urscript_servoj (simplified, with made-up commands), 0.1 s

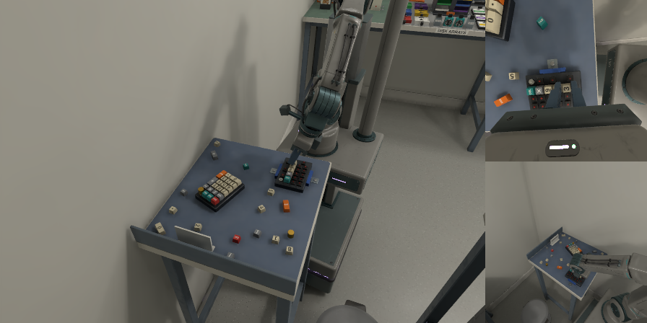R joints 28 -11 40 136 -14 55 101, 340 10 899, 4 -31 -95, -99 -14 1, 19. Torso joints 363. Base. Camera 1063 278 1563, -63 -40 -66, -50 86 -4
servoj([0.4929, -0.1967, 0.6999, 2.3735, -0.2359, 0.9549, 1.7634])
rq_move(211)
set_torso([0.363])
set_base([0.000, 0.000, 0.0000])

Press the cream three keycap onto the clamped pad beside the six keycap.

servoj([0.4909, -0.2051, 0.6942, 2.3667, -0.2289, 0.9664, 1.7519])
set_base([0.000, 0.000, 0.0003])
